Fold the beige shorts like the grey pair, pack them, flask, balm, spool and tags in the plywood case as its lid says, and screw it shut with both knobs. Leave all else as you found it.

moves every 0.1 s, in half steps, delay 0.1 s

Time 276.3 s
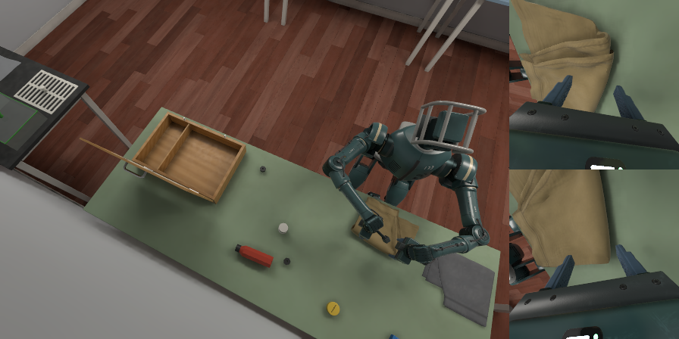C566 R634842320521598507446517418077e587788383 L666843298498597522446518418077e737805306

R498534501 L498534501
R498534501 L500536500
R501534502 L500534500
R500530500 L499530503
R500524500 L498522501499500503500
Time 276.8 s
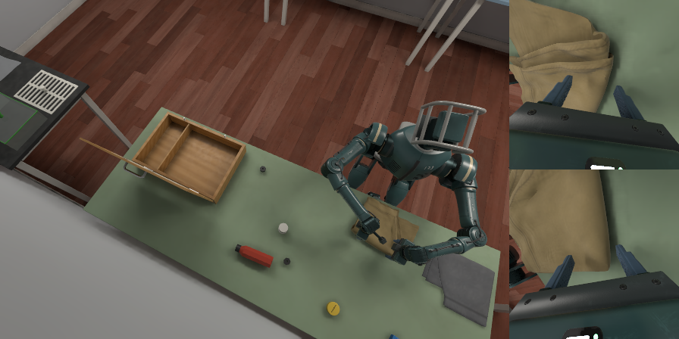C566 R634852320521598507446517418077e587793383 L666852298499597522446518418077e738810306

R500518500 L498516501
L500508500500500500500
hold
hold
hold
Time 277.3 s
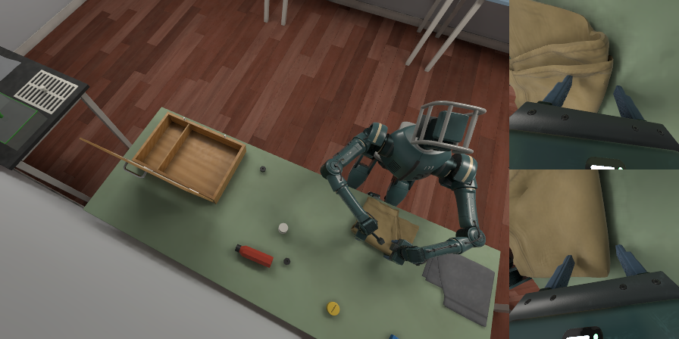C566 R634855320521598507446517418077e586794383 L665855298498598522445517418077e738811306

hold
R501500502 L501500502
hold
R501498502
hold
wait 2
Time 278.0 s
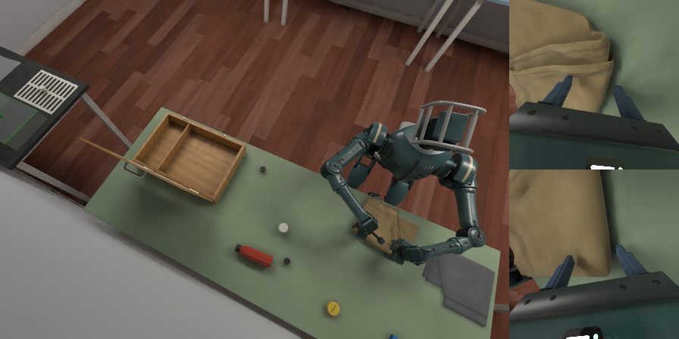C566 R634854321521598507446517418077e586794383 L665855299498598522445517418077e738811306

R500502500
R500506500 L500504500
R500510500 L500508500
R500510500 L500510500
R500510500 L500508500
R500508500 L501508502
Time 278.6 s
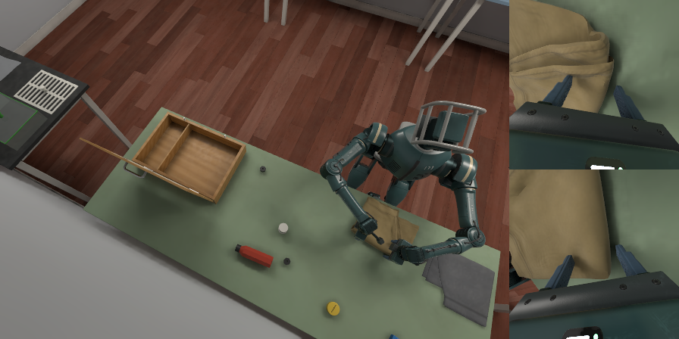C566 R634857321521598507446517418077e586795383 L665856299498598522445517418077e738812306

R500508500 L503510501
R500508500 L502510499
R500510500 L500508500
R500510500 L500508500
R500508500 L500508500
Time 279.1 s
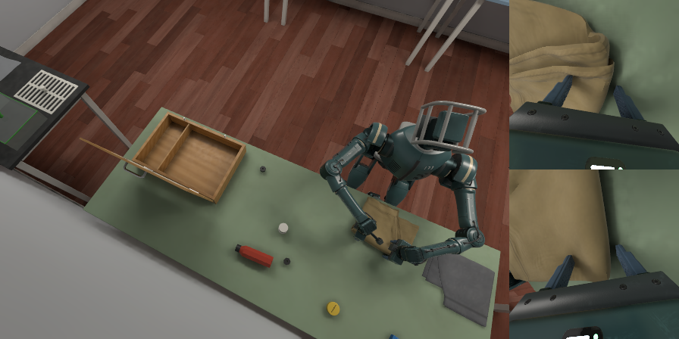C566 R634859321521598507446517418077e586796383 L666859299498598522445517418077e739813306

R500508500 L500508500
R500508500 L500506500
hold
hold
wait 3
R501502504500502500491 L503502503500500500492
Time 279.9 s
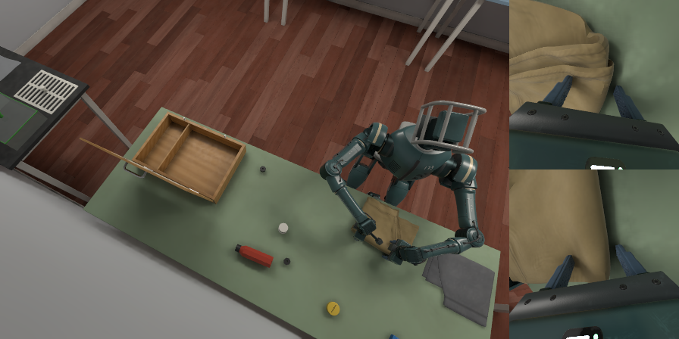C566 R634860321521598506445517418077e586796383 L666860299498598522445517418077e739814306

R504502507500502500483 L504502505500500500483
R504502507 L504500507
R504500507500500500486 L504498507502500499486
R504500507 L504498507
R504498507500500500490 L504500507500500500490
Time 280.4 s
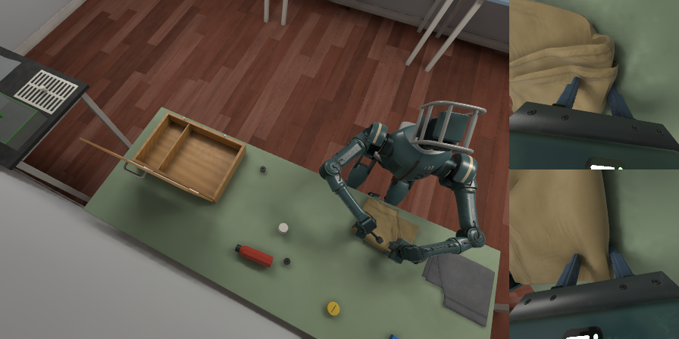C566 R635860323521598506445517418047e585796384 L667860301498598522445517418047e740814306

R504498507 L504500507
R504500507500500500490 L504498507500500500490
R504500507500500500490 L504498507500500500490
R504500507500500500490 L506498506500500500490e506492498
R504500507500498500490 L506500506500500500490
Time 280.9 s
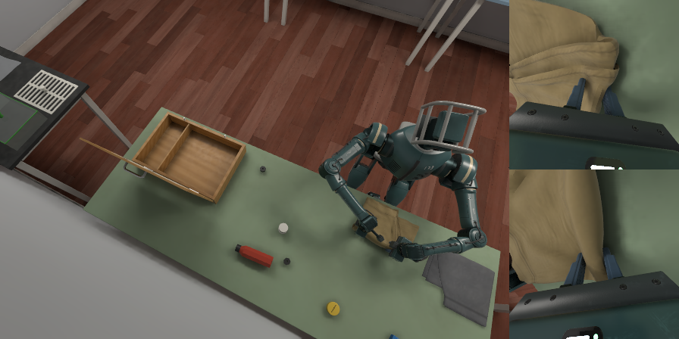C566 R636859325521598506445517418025e585796384 L668859303498598522445517418024e742814306

R504502507500498500490 L504500507500500500490
R504504507500500500490 L504500507
R504504507500500500491 L504500507500500500492
R505504509 L506500506500500500493
R503506510502500499493 L506500506501500497495
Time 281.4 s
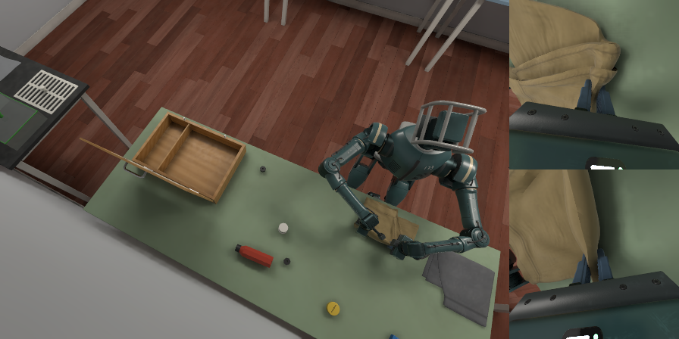C566 R638858326521598506446517418013e584795385 L669859304497598521445516418011e744813306

R503506510502500499494 L506502506501500497494
R503506510501500502494 L504502505500500500495
R502506506501500502494 L503502503500500500495
R501506504502500499494 L503502501500500500495
L502502499500500500495
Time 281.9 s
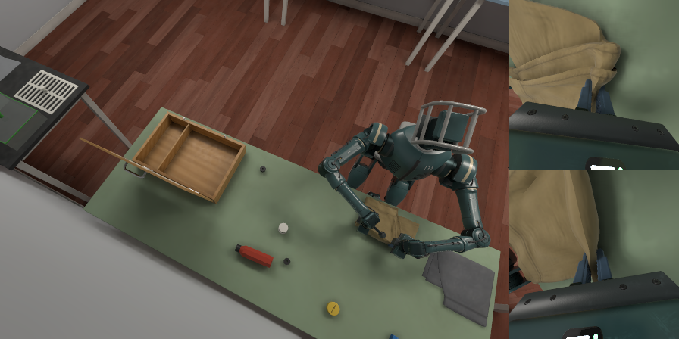C566 R638858327522597506445517418011e584795386 L670859306497598522445517418010e745813306

hold
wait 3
R499498503501500502500 L500494500
R499488503e503484501 L500482500499498498500
R498474501499498503500 L501468502497498499500
R500460500497498505500 L501458504496498501500
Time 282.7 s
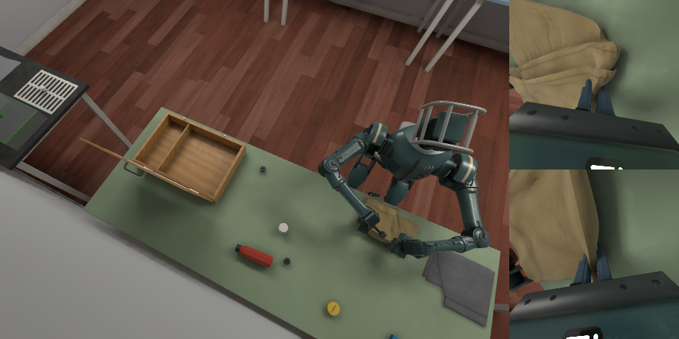C566 R638856328521598506445516418011e584792386 L670856306498598521446517418010e745812306

R500454500497496505500 L503452503497496503500
R500450500497496503500 L503450503495496504500
R500450500495494504500 L502450506492494502500
R499450503493494504500 L503448510493494504500
R501452504493494504500 L505452509495494504500
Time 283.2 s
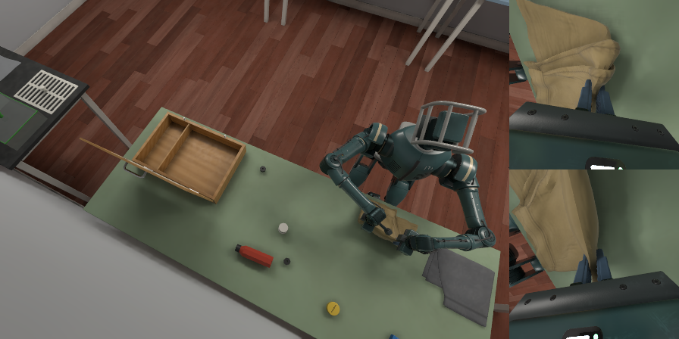C566 R638843328517599503448511415011e585786388 L671843307494599516449511415010e747806306

R501456504493494504500 L505456509495494504500e511474501
R503466501495494504500 L504466507494496502500e509474501
R501476502 L504478505496498501500
R500488500498498501500 L501490502
hold
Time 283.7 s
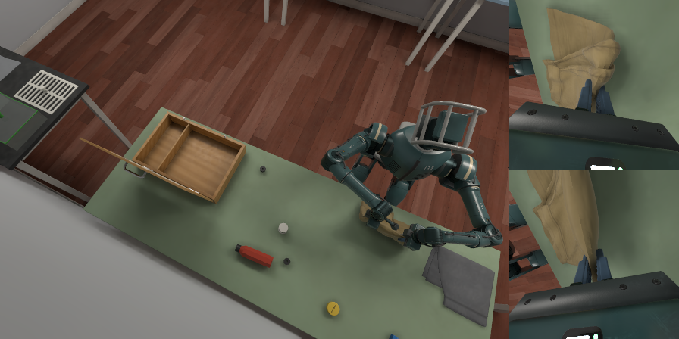C566 R639834328514599499452506413011e585782389 L672833309491599512452506413010e748801306

hold
L500500500
hold
L501500502500498500500
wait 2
R500496500 L499496498
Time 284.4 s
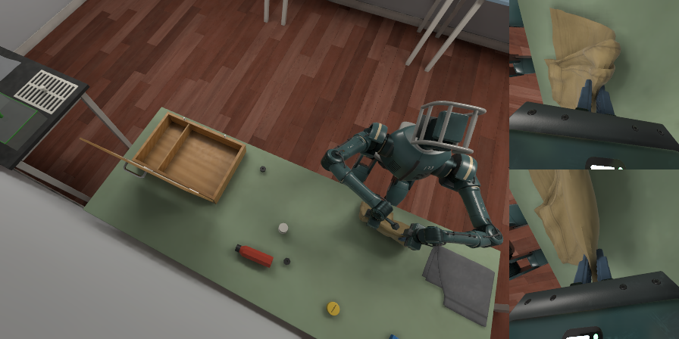C566 R639834328514599498452505412011e585782389 L672833309491599512453506412010e748801306

R500488500e500484500 L499488498e500490500
R500478500e500472500 L500478500e500478500
R500468500e500466500 L501470502e502468499
R500460500e500462500 L500462500e502460499
R500452500e500454500 L500450500e500454500
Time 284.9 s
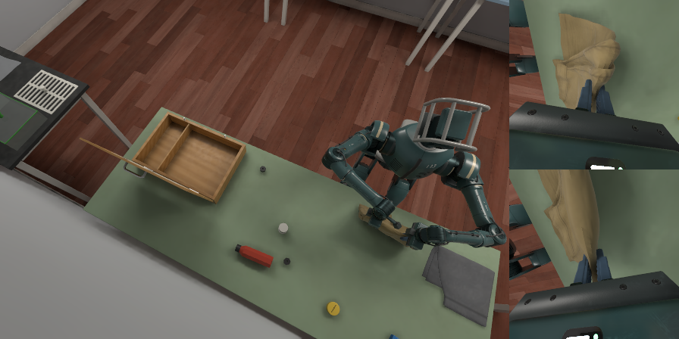C566 R639827328514599498452505412011e585775389 L672826309491599512453506412010e748794306

R500444500e503450501 L500444500e498450501
R500450500e503456501 L500450500e500454500
R500460500e500462500 L502462499e500462500
R500460500e500460500 L500460500e500462500
R501460502e500460500 L500458500e500460500
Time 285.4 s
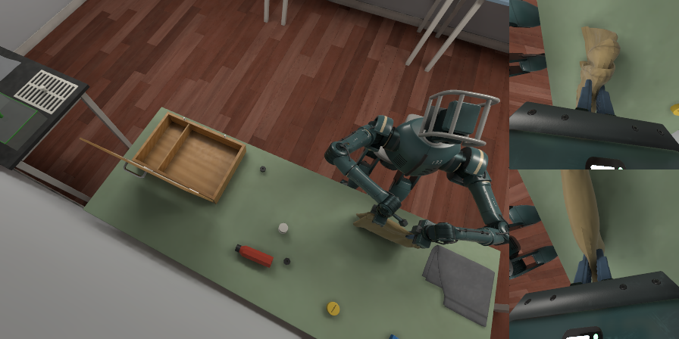C566 R639814328514599498452505412011e586763389 L672813309491599512453506412010e748782306

R501462502e500462500 L500462500e502462499
R500460500e500462500 L500462500e502462499
R500460500e500460500 L500462500e500460500
R500458500e500460500 L500458500e500458500
R500460500e500460500 L500460500e500460500
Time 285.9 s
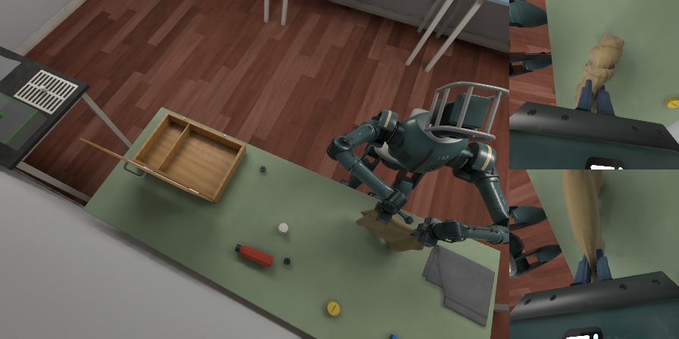C566 R639802328514599498452505412011e585752390 L672801309491599512453506412010e748771306

R500460500e500460500 L500458500e500460500
R500462500e500460500 L500462500e502462499
R500460500e500460500 L500462500e502460499
R500460500e500460500 L502462499e502460499
R500458500e500460500 L502458499e502460499
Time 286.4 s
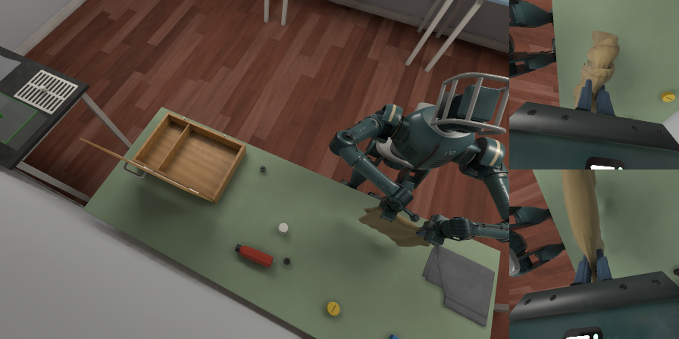C566 R639791328514599498452505412011e586741389 L672790309491599512453506412010e748760306

R500460500e500460500 L500458500e500460500
R501460502e500460500 L500458500e500460500
R499458503e500460500 L500458500e500460500
R498460501e500460500 L500460500e500460500
R500466500e500462500 L500468500e502462499
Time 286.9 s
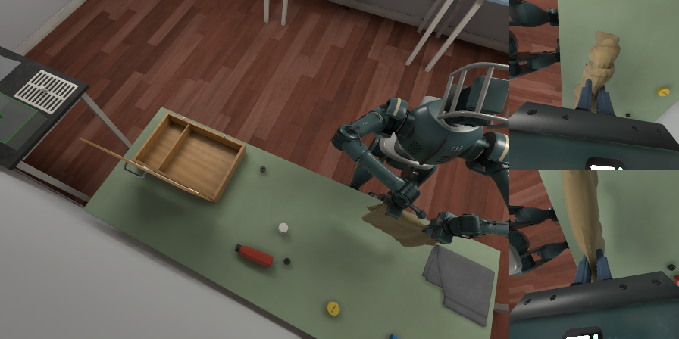C566 R639781328514599498452505412011e585730390 L672780309491599512453506412010e748749306

R500476500e499468498 L500478500e504470499
R500486500e499482498 L500486500e502484499
hold
hold
L501498502
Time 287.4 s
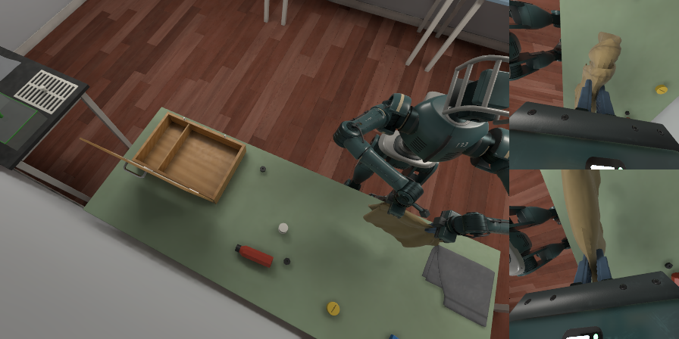C566 R639778328514599498452505412011e585725389 L672777309491599512453506412010e748745306

hold
hold
hold
hold
hold
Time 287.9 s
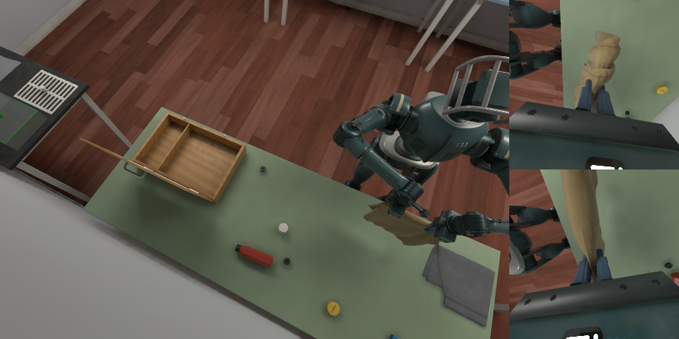C566 R639778328514599498452505412011e585725389 L672777309491599512453506412010e748745306

hold
hold
hold
hold
hold
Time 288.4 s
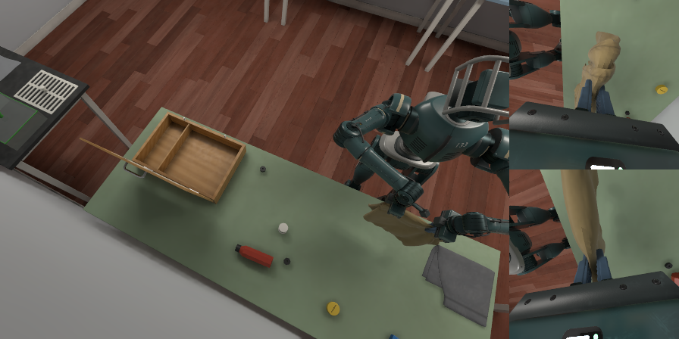C566 R639778328514599498452505412011e585725389 L672777309491599512453506412010e748745306

hold
hold
hold
hold
hold
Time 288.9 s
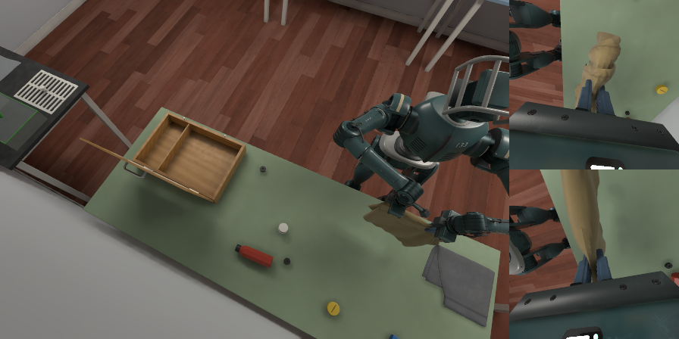C566 R639778328514599498452505412011e585725389 L672777309491599512453506412010e748745306

hold
hold
hold
hold
hold
